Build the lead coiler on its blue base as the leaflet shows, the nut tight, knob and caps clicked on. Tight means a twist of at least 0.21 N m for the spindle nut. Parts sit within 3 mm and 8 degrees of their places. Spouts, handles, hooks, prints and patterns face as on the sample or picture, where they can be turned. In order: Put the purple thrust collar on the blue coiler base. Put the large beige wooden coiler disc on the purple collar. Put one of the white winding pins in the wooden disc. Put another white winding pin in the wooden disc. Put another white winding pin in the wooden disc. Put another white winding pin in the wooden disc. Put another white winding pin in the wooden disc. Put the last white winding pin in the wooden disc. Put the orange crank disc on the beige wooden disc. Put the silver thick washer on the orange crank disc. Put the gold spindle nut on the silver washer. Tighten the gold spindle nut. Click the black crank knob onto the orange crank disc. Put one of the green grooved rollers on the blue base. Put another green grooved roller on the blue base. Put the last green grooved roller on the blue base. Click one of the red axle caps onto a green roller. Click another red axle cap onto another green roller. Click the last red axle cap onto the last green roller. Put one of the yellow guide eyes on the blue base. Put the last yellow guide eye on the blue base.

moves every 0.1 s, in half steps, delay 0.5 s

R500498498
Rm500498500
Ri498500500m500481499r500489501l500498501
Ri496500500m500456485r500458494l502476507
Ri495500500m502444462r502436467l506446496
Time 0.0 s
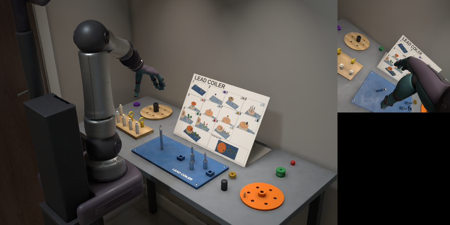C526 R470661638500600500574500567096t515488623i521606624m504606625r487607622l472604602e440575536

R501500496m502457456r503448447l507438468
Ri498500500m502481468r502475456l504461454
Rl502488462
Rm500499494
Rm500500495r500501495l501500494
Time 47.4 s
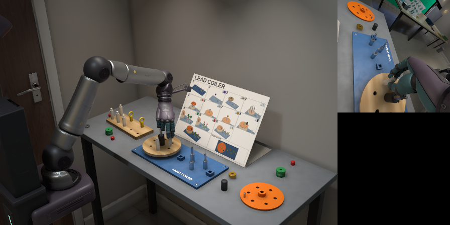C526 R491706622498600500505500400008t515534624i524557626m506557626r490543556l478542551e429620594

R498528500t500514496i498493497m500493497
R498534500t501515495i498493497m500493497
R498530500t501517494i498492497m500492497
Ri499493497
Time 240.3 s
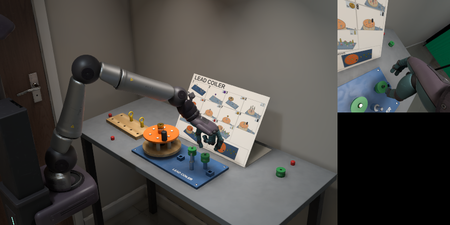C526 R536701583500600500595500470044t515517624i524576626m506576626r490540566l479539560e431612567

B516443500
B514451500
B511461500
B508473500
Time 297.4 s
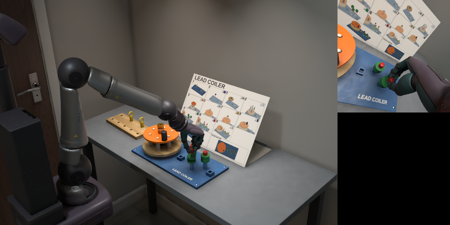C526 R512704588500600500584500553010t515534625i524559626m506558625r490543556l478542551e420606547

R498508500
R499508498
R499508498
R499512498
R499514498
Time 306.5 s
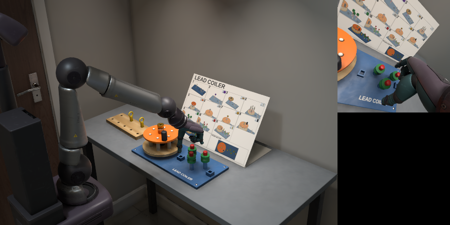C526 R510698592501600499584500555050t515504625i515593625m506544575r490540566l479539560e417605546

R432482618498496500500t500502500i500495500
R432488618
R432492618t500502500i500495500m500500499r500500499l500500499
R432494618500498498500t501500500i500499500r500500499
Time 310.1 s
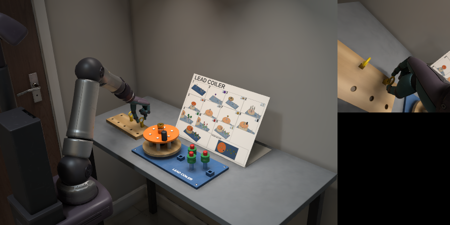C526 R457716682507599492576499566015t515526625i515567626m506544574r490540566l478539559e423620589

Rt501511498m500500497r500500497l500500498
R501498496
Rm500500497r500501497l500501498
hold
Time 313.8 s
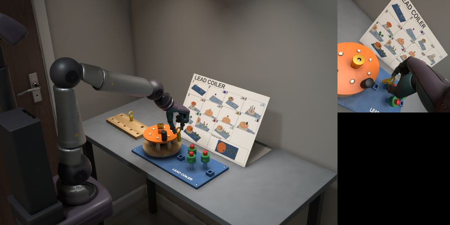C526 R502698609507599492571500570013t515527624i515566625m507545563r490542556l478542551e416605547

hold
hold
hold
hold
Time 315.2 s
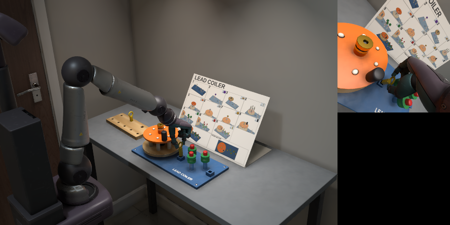C526 R502710608507599490570502572013t515527624i515566625m507545563r490543556l478542551e422606551

R500496498500502500500t500503500i500497500
R500488498500508500500t500499500i500501500
R500480498500516498500t500497500i500503500
R501474496501530496500t500496500i500504500
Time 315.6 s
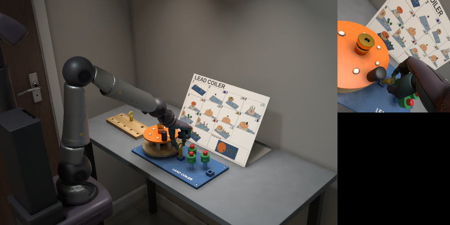C526 R502711608507599490570502572013t514527624i515566625m507545563r490543556l478542551e423606551

R499472496503540497500t501504499i501496499m500499511r500497510l501498509
R499474496503548495500t502513498i502488498m500499509r500498508l501498507
R499478498503552495500t501505500i500496500m500499509r500498508l500498507
R500484498504560493500t500502501i500498501r500500503
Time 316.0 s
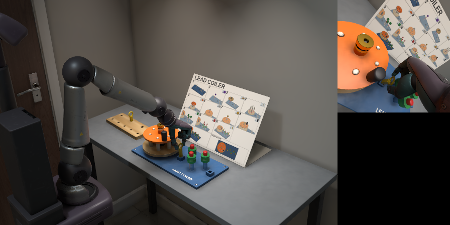C526 R502710608506599490572502569016t514525624i515567625m507545563r490543556l478542551e422606551

R500490498504570493500t499500501i499499501
R502494499504578491500t500502500i500496500
R502494499507590489500t500505500i500495500l501500500
R502496499508610485500t500505500i501495500e514516573
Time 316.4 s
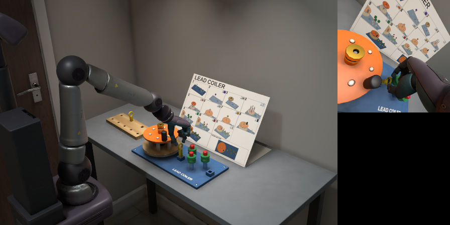C526 R502706608506599490587500550005t516532623i516561624m507544572r490540564l479539558e417606553

R500496498508628485500i501495500
R500498500508636483500t500504500i501495500
R498500501507614487500t500504500i500495500
R496502499504572493500t500504500i500496500
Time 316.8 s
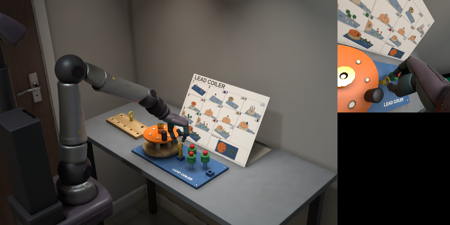C526 R502705607506599490600494503003t515534624i516559626m507543574r490540566l479539559e415606558

Rt500505500
R499500496t500502499i501496499
Rt501510497i502488496m500500499r500500498l500500499
Rt501511496i502487496m500500497r500500497l501500497
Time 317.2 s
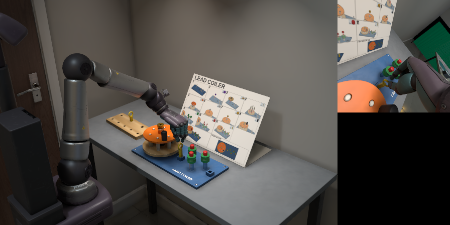C526 R502704608507599489581488442000t515538624i516554626m507543574r490540566l479539559e419611574

Rt500505499i500495499
Ri501496499m500500497r500500497l501500497
R499502496i501496499m500500497r500500497
R499508494t501504498i501497499r500501498l500501499
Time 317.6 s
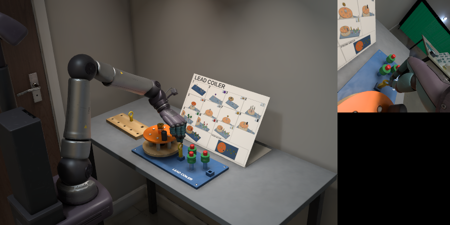C526 R502704608507599489571487431000t515540624i517551625m507543574r490540566l479539559e420613578

R499516494t500504498
R499524498
R498528500t500504499i500499500m500500501r500500501
R498530501t501508498i501494498l500500501
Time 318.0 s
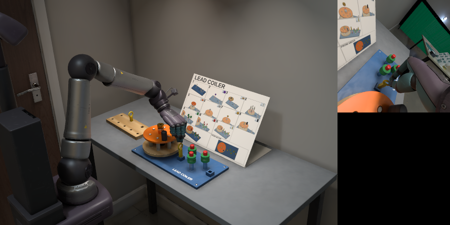C526 R502704608507599489572488431000t515540625i517551625m507543570r490540562l479539556e420613578

R498530501
Ri501492497
hold
Rt501507498
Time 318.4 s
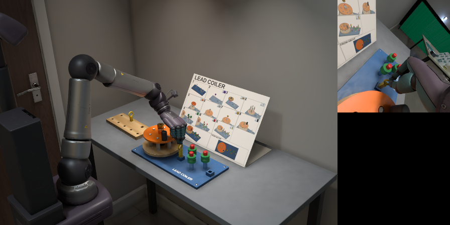C526 R502707607507599489572487431000t514540624i517549625m507543569r490541561l479540555e420613579

hold
hold
R499492498t501505498i500495498
R498470500500498500500t501494500i499507501m500500502r500500501l500500501
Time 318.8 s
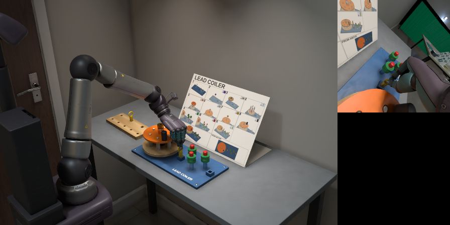C526 R502710608507599489571487431000t514541624i517550625m507543569r490541562l479540556e421614581

R493438504501486502500t501482500i498521501m500500504r500500502l500499502
R487412513501472502500t501478500i498525500m500500504l500499503
R474404531501458504500r500500502l500500502
R462412551501452504500t500491500r500500502
R443430575499452504500
R429446592499452504500
R420466607499456504500
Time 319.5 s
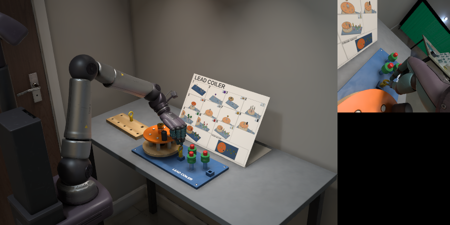C526 R501702609507599490576488436013t515527624i515566626m507543573r490540564l478539558e419612575

R416480612501458504500
R416492616501460504500
R416496616499462504500
R417498616499460504500
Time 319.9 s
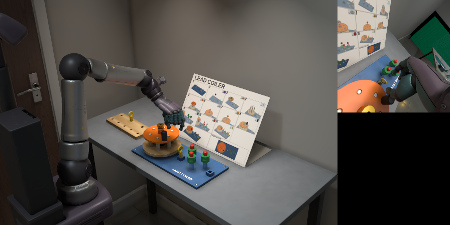C526 R495690618507599491589490455026t515518624i515575625m507543574r490540566l478539559e414608566

R419498619499460504500
R421500619499458504500
R422498622499458504500
R424500622499458504500
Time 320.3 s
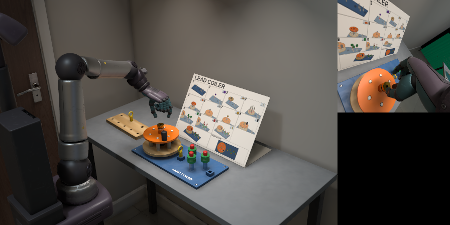C526 R479687639507600493598492481026t515518624i515576625m507543574r490540566l478539559e412609569

R428500623499456504500
R430502623499456504500
R434508624499456504500
R437522619497454503500
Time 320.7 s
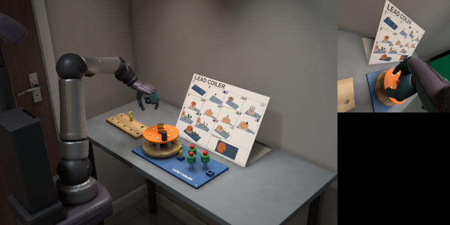C526 R467687656506600493600494501026t515518624i515576625m507543574r490540566l478539559e411611577

R444542610498452501500
R453566588498452501500
R464584566500454502500
R478586540500460502500
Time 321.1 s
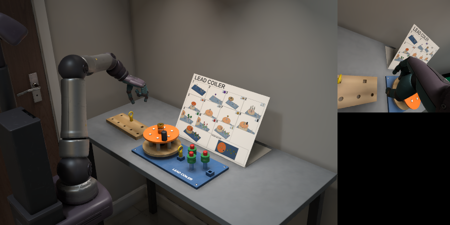C526 R453688680506600493596497529026t515518624i515576625m507543574r490540566l478539559e411617587

R489574520500468502500
R497548505500480502500
hold
hold
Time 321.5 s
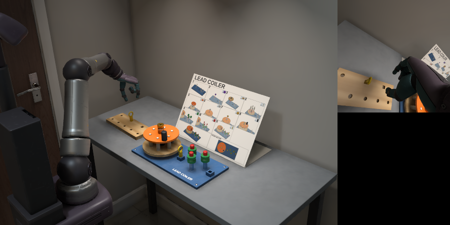C526 R445695695507599492586498551026t515518624i515576625m507543574r490540566l478539559e411624597

hold
hold
R499518498
R499536496t500506500i500495500
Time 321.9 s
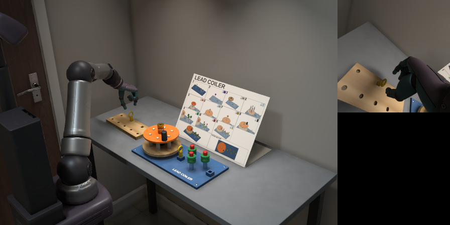C526 R443707699507599492576500566026t515518624i515576625m507543574r490540566l478539559e413625599

R499550496
R501546496500502498500i500495500
R499530498t500504500i500495500
Rt500504500i500495500
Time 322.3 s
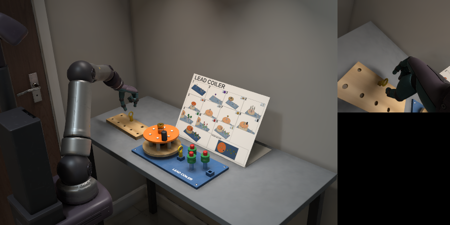C526 R443708699507599492575500566026t515518624i515575625m507543574r490540566l478539559e413626599

R499502498500500500500i500495500
Rt500504500i500495500
Rt500502499i500497499
Rt500506498i501493498m500500498r500500498l501500499
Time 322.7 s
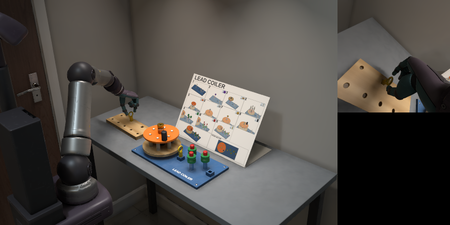C526 R443716699507599492576499565017t515525624i515569625m507543574r490540566l478539559e412628602

Rt501510497i502491497m500500497r500500497l501500497
Rt501510498m500500497
Rm500500497r500500497
Rm500500497r500500497l500500498
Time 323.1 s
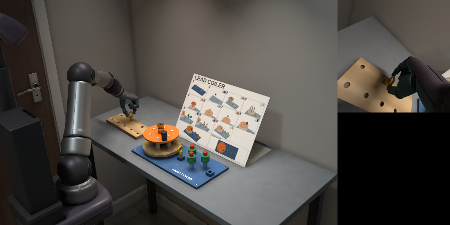C526 R443716699507599492576500565014t515526625i515567626m507543574r490540566l478539559e412628602

R500488498m500500497l500500498
R500472498m500500497r500500497l500501498
R503446497
R504422491m500500497r500501497l500501498
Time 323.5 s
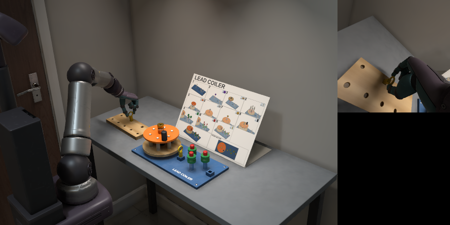C526 R443716699507599492576500565013t515527624i516566625m507543570r490540563l479539556e412628602

R513400478
R524386460
R541384440m500501498r499501498l500501498
R553396422500498500500
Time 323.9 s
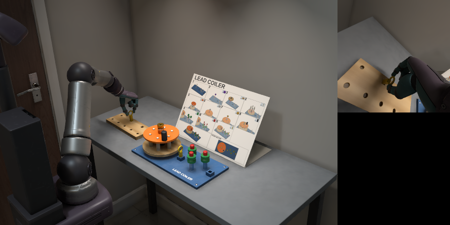C526 R443711699507599492576500565013t515527624i516566625m507544567r490540559l479540554e412627601

R563412406
R570428395m500501499r500502499
R575442388
R579454383
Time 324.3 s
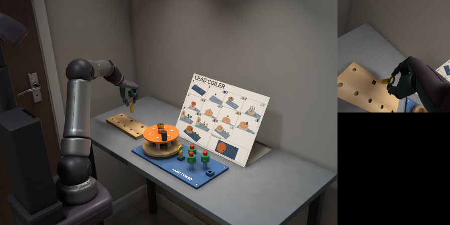C526 R447693693507599492576499565013t515527624i516566625m507544564r490541557l478541552e414620592

R581464381
R581472379
R581478379
R582484377
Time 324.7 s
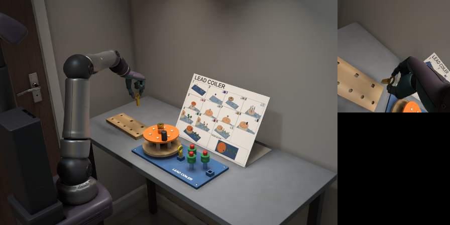C526 R459681676507599493575499566014t515527624i516566625m507545563r490543555l478542551e416612577

R582488377
R582492377500498500500
R582496377
R582498377
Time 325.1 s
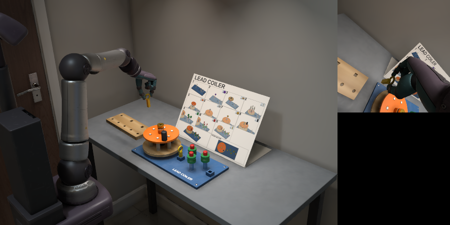C526 R473677657507599493575499566014t515527624i516566625m507545563r490543555l478542551e416607562

R584502378
R584504378t502509498i500492498
R582508377
R582512377
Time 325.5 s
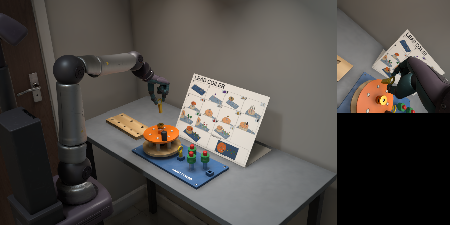C526 R485676640507599493575499566014t515527624i516566625m507545563r490543555l478542551e414605551

R582518377
R581524379
R579532381
R578540385498498500500
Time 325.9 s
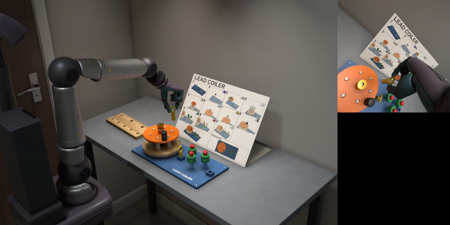C526 R501677617507599493575500566014t516527624i515566625m507545563r490543555l478542551e412605547

R575554388
R572568395
R561586407
R548604427
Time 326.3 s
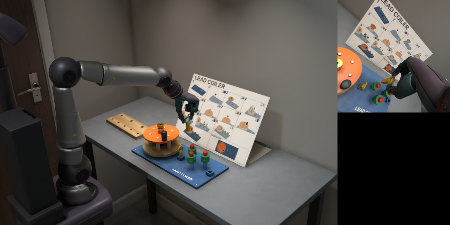C526 R515681598507599493575500566014t516527624i515566625m507545563r490543555l478542551e414605547

R532606450
R517592473500498500500
R505562489t499510498
R499532496
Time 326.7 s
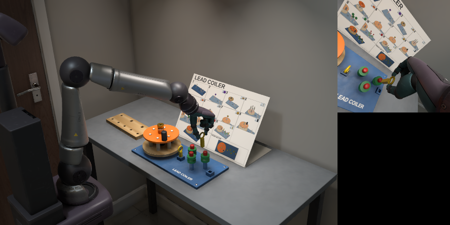C526 R526691583507599492574500567014t516527624i515566625m507545563r490543555l478542551e424606550

hold
hold
hold
hold
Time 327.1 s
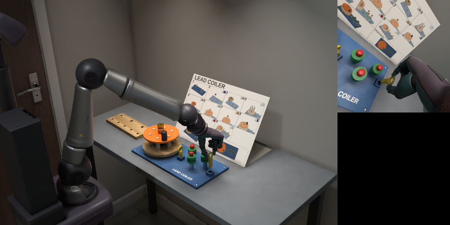C526 R530707577507599492574500568014t516527624i515566625m507545563r490543555l478542551e434609551

hold
R498498501
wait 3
R498500500
hold
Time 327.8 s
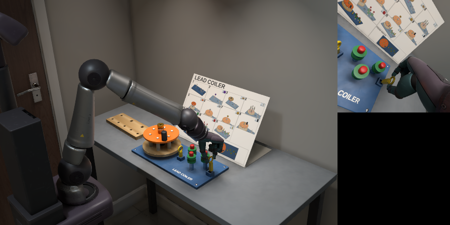C526 R530708577507599492574500568014t515527624i515566625m507545563r490543555l478542551e435609551

hold
R498500500500498502500
R498502501497494503500
R497502503495492505500
R497504503493492504500
R500504502495494503500
R500506500
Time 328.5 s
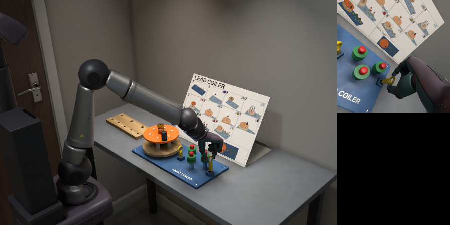C526 R530709577507599492574500568014t515527624i515566625m507545563r490543555l478542551e435609551

R499510498
R499514498
R499512498
hold
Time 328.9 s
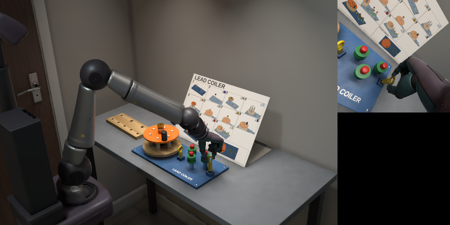C526 R530709578505599489570504571014t515527624i515566625m507545563r490543555l478542551e436609552

R498504500
hold
hold
R498500500t501505499i501496499
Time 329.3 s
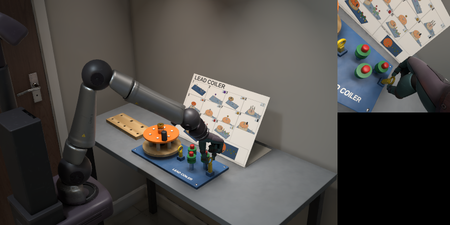C526 R530711578505599489570505571014t515527624i515566625m507545563r490543555l478542551e437610552

R498498500t501500500i500499500
R498490500500492502500t500498500i500502500
R498482500500484502500t500496500i500503500
R498474500499470504500
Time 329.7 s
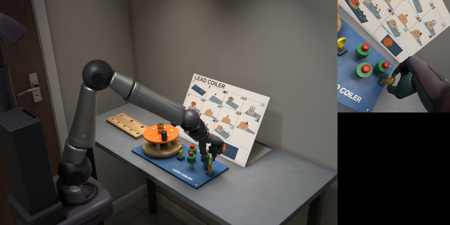C526 R530711578505599489570505571014t515527624i515566625m507545563r490543555l478542551e437610552

R498470500499460504500t500505500i500497500m499498512r500497511l501497509
R498472500499452506500t500505500
R498478500499446506500t500505500r500498509
R498484500498420510500t500504500i500496500
R498490500495394511500t500504500
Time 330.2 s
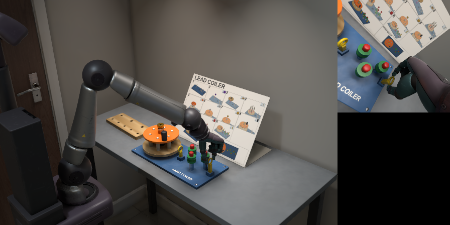C526 R530709578504599489562506578019t515523624i515569625m507545563r490543556l478542551e438610551

R500494500494372515500t500504500i500496500
R498496500494362517500t500504500i500496500
R499498498496360518500t500504500i500496500
R499498498496368518500t500504500i500496500
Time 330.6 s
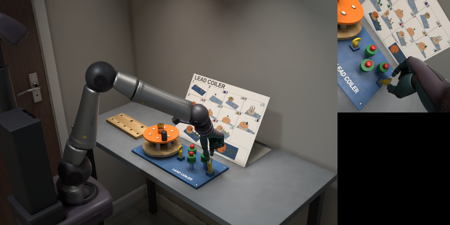C526 R529705578504599489530509595009t515530624i515565625m506543574r490540566l479539560e442611549

R499498496497408512500t500504500i500496500
R499498498498450508500t500504500i501496500
Rt500504500i501496500
Rt500504500i501496500
